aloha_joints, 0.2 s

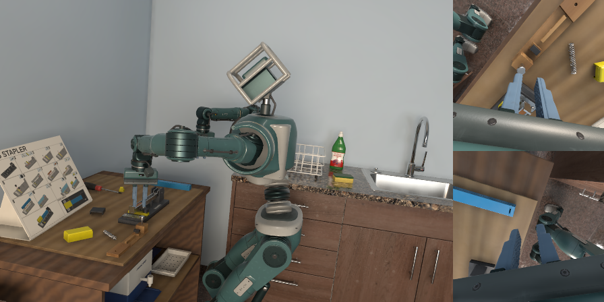R joints 119 73 -112 125 -80 90 -70, 356 -300 181, 0 0 -100, -86 -50 0, 25. L joints 110 67 -116 118 -87 79 -12, 393 297 118, 0 0 -100, 87 49 0, 20. Torso joints 386. Base. Camera -157 1504 577, 21 -96 -19, -97 -23 9
[1.913, 1.164, -2.026, 2.054, -1.519, 1.387, -0.206, 0.18, 2.074, 1.268, -1.961, 2.180, -1.397, 1.562, -1.217, 0.23, 0.386, 0.000, 0.000, 0.000]

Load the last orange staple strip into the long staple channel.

[1.914, 1.163, -2.026, 2.054, -1.519, 1.388, -0.205, 0.18, 2.075, 1.270, -1.960, 2.182, -1.399, 1.562, -1.217, 0.23, 0.386, 0.013, -0.018, 0.108]
